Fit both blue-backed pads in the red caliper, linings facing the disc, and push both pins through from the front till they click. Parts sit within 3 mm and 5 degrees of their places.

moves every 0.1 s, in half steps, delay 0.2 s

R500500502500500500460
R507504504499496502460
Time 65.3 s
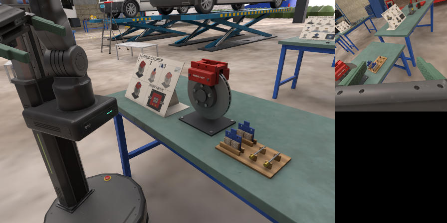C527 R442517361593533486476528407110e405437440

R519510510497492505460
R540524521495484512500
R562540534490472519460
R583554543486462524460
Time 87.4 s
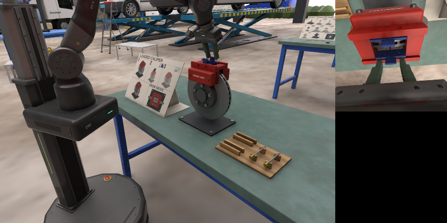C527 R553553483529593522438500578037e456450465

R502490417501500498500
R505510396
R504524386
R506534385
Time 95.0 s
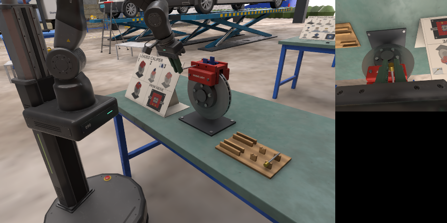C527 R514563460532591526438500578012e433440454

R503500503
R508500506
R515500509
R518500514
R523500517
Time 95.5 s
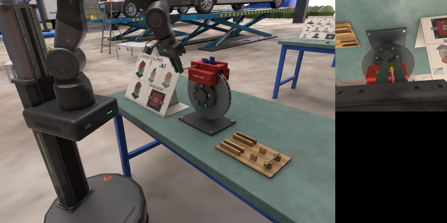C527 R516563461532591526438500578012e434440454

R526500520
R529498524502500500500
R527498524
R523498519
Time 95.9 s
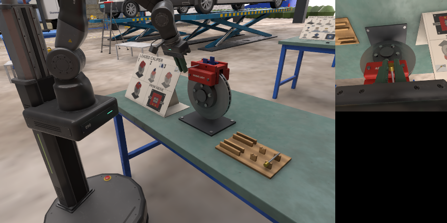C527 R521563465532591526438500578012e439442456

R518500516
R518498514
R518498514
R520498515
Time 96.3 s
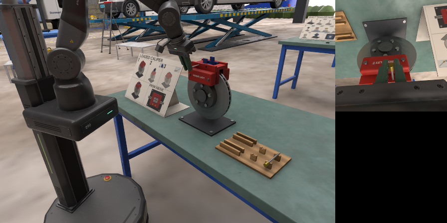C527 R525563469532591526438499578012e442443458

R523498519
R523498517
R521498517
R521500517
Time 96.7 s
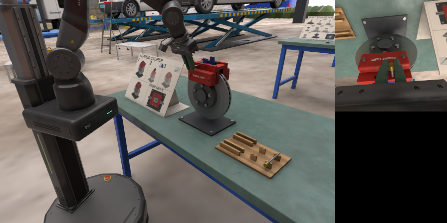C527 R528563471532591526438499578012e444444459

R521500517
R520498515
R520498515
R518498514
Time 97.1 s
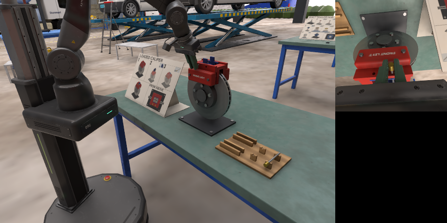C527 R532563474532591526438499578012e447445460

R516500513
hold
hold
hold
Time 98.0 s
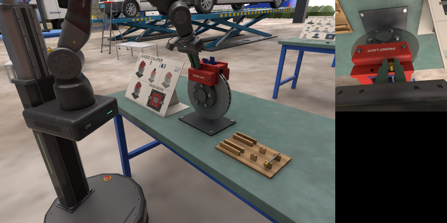C527 R534563476532591526438500578017e448445461

R502500500
hold
hold
R496498493
R488498485
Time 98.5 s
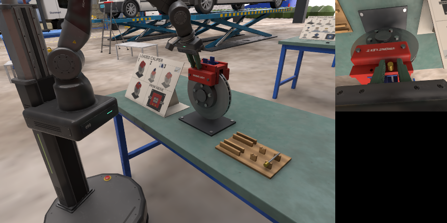C527 R534563476532591526438500578025e448445461

R474502471
R470508456500500498503
R478520437
R493536423
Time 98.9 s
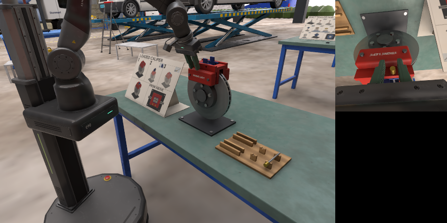C527 R530564470533591526438500578026e445444458

R511552413
R526560407
R536562406
R543558409
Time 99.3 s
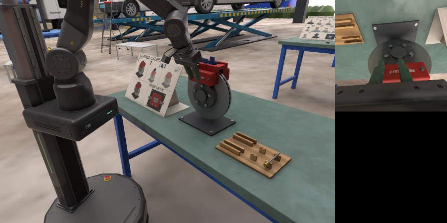C527 R532574452533591526438500578029e455448451

R550556411
R556554412
R559552413
R560550413500500498500
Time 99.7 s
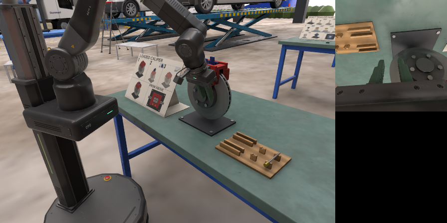C527 R543587433533591526438500578029e472459440

R561550414
R561550414
R561550414
R563550414500502498500
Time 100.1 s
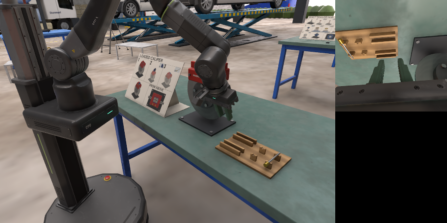C527 R557598414533591527437500578029e484473428

R563550414
R561550416
R555544424
R545538435501500498500
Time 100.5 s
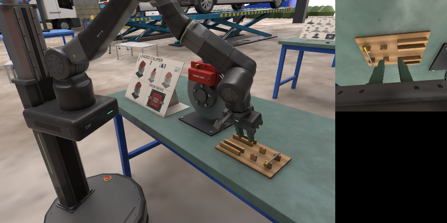C527 R570609396533590527438500578029e494491417

R532526455
R520516472
R510504489
hold
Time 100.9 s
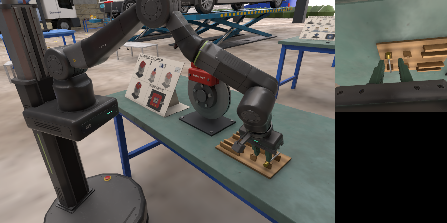C527 R578616385534590528438499578029e498504411

R498498500
hold
hold
hold
R499498502
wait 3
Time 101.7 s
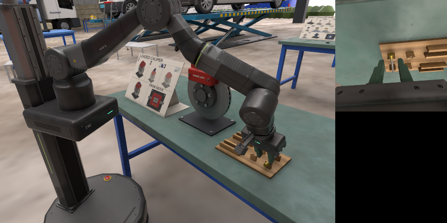C527 R579616385534590527438500578029e498504411

R501508504
R504522507
R506538509
R508544508
R506536507
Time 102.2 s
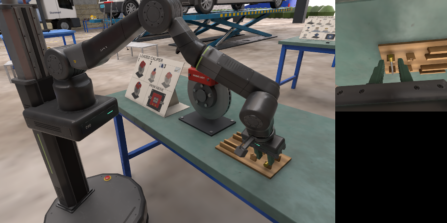C527 R580622386534590527438500578029e500508411

R501520504
R498506500
hold
hold
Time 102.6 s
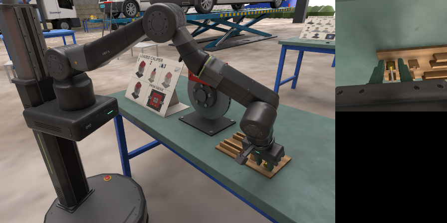C527 R580626386534590527438500578029e502512411

R500498500500500500471
hold
R498498500
hold
hold
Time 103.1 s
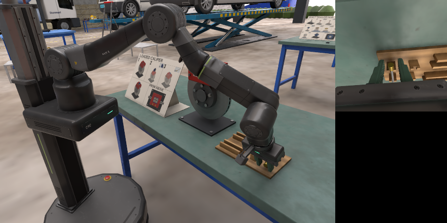C527 R581626386534590527438500578015e502513411

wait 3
R498488500
R497476503
R490458509
R478444518
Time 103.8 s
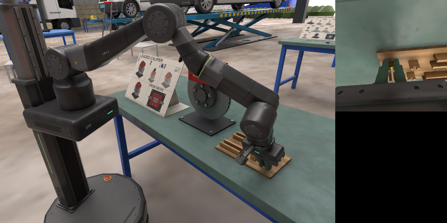C527 R580624386534590527438500578012e501511411

R463428532
R448420546
R436416557
R429418563
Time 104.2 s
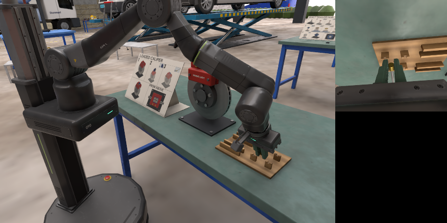C527 R575612391534590527438500578012e495494416

R428420566
R428420566
R426420566
R426420566
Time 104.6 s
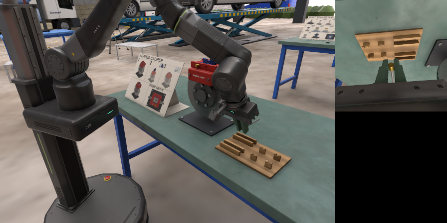C527 R560595405535590527438500579012e482472425

R428420566
R428420566
R428422568
R429428571
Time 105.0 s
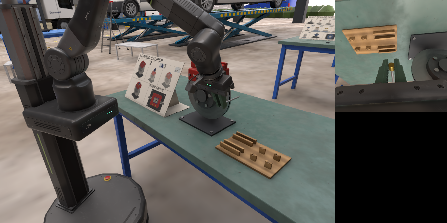C527 R545578419535590527438500579012e465455435

R432444581
R436460588
R446478588
R454490580
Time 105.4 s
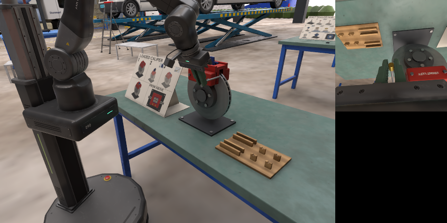C527 R530565435534590527438500578012e447444445

R468498560
R481498538
R492498517
hold
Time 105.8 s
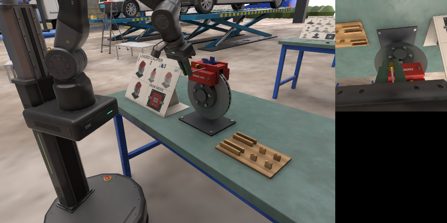C527 R521563450534590527438500578012e439442451

hold
hold
hold
hold
R498500499
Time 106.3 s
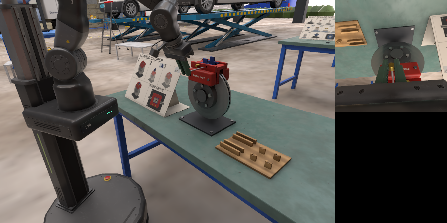C527 R521563451534590527438500578012e439441451

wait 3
R503500503
R508500506
R513500511500498498500
R517500516
R521498519
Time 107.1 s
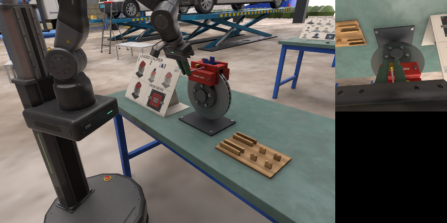C527 R523563452534590527437500578012e440442451

R526498520
R528498522
R529498524
R524498521
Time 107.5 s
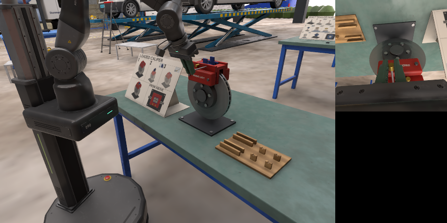C527 R527563456534590527437500578012e444443453

R518498516
R516498515
R516500515
R520498515
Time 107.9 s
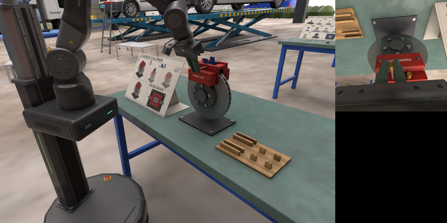C527 R532563460534590527437500578012e447444454

R523498519
R521498519
R521498517
R521498517
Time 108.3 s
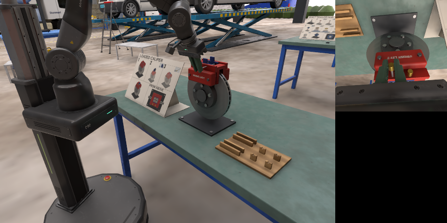C527 R536563463534590527438500578012e449445456

R521500517
R521500517
R519498518
R516498515
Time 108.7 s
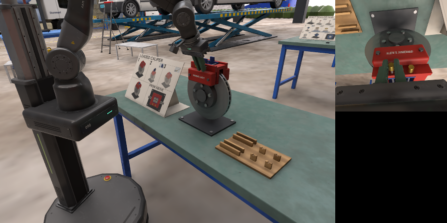C527 R539563466534590527437500578012e452446457

R513500511
R511500510
hold
hold
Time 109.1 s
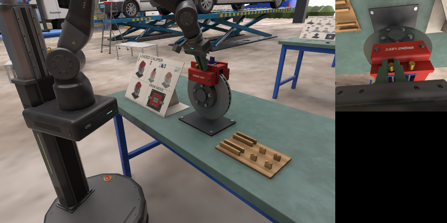C527 R541563467534590527437500578012e453447458

R505500505501500498513
R500500502
R500500500
hold
hold
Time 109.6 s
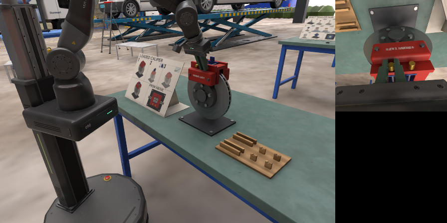C527 R541563467534590527437500578012e452447457

hold
hold
hold
hold
hold
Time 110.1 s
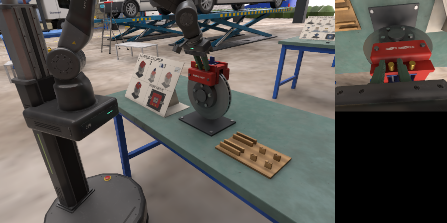C527 R541563467534590527437500578025e452447457

R496498499
hold
R498498499
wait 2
R490498494
R480496486
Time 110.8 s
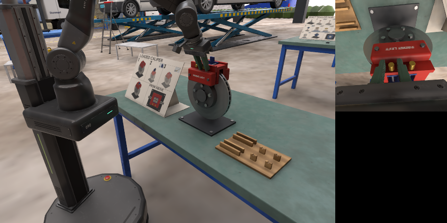C527 R541563467534590527437500578025e452447457

R467488477
R455480470500500502540
R443462469499500502540
R440448474497500503540
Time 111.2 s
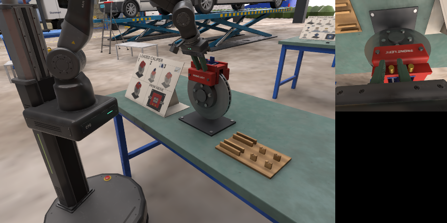C527 R536562464534590527437500578025e447444455

R442440482497500505540
R451442487497502505540
R467454492497502503527
R481472497497500503500
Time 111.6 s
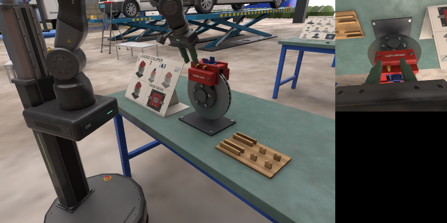C527 R524551459532591526438500578061e431439453

R491488498
hold
hold
hold
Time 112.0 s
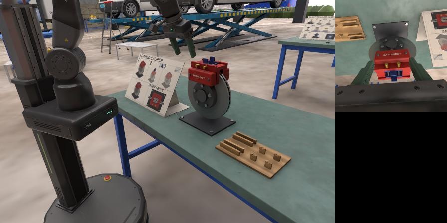C527 R520546458531592524438500578077e426438453

R498498500
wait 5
R500500500
hold
hold
hold
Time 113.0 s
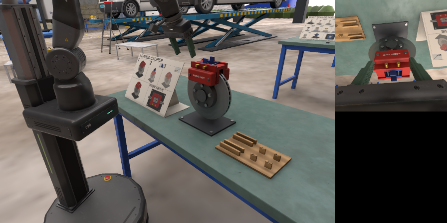C527 R521546458531592524438500578077e426438453

hold
hold
hold
hold
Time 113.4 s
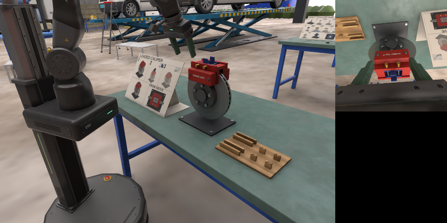C527 R521546458531592524438500578077e426438453

hold
hold
hold
hold
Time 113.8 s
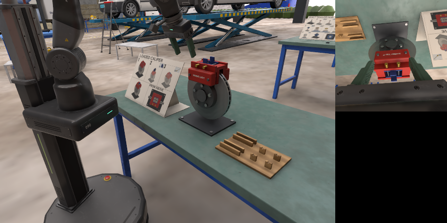C527 R521546458531592524438500578077e426438453

done
